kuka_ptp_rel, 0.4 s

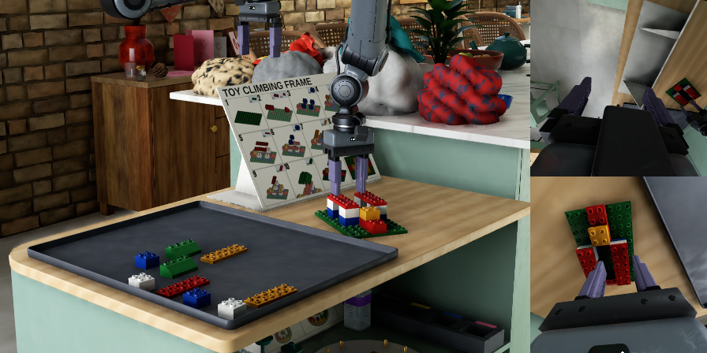R joints 42 44 -94 77 -43 -23 50, 359 -306 83, 0 0 -100, -90 44 0, 48. L joints 23 -6 -13 82 1 -106 13, 546 118 326, 0 0 -100, 0 -100 0, 94. Torso joints 683. Base. Camera -1076 -1389 540, 72 66 -24, 68 -74 0

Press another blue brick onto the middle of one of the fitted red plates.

R: PTP_REL {A1 -5.25, A2 5.71, A3 -3.56, A4 14.77, A5 5.63, A6 -9.45, A7 -0.93}
